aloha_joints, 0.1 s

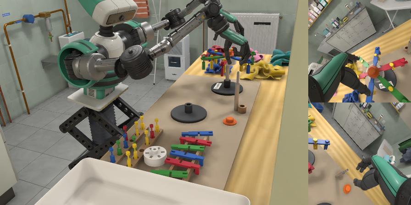R joints 108 11 -66 64 62 -86 34, 650 9 246, 0 -3 -100, 97 26 -1, 28, tips 15 25 125, 24 69 125, 6 68 125, -10 40 66, -21 39 60. L joints 117 59 -76 100 75 -92 48, 563 275 266, 0 -1 -100, -98 -18 0, 96, tips 15 12 123, 21 -106 124, 4 -106 125, -13 -107 122, -28 -104 102. Torso joints 193. Base. Camera 851 -1135 640, -40 80 -44, 91 42 -7
[2.050, 1.035, -1.332, 1.742, 1.307, -1.602, 0.836, 1.00, 0.015, 0.012, 0.123, 0.021, -0.106, 0.124, 0.004, -0.106, 0.125, -0.013, -0.107, 0.122, -0.028, -0.104, 0.102, 1.881, 0.185, -1.152, 1.113, 1.082, -1.509, 0.586, 0.29, 0.015, 0.025, 0.125, 0.024, 0.069, 0.125, 0.006, 0.068, 0.125, -0.010, 0.040, 0.066, -0.021, 0.039, 0.060, 0.193, 0.000, 0.000, 0.000]

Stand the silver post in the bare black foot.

[2.050, 1.034, -1.332, 1.742, 1.307, -1.603, 0.837, 1.00, 0.015, 0.012, 0.123, 0.021, -0.106, 0.124, 0.004, -0.106, 0.125, -0.013, -0.107, 0.122, -0.028, -0.104, 0.102, 1.857, 0.119, -1.168, 1.060, 1.049, -1.462, 0.601, 0.29, 0.015, 0.025, 0.125, 0.024, 0.068, 0.125, 0.006, 0.067, 0.125, -0.010, 0.040, 0.066, -0.021, 0.039, 0.060, 0.193, 0.000, 0.000, 0.000]
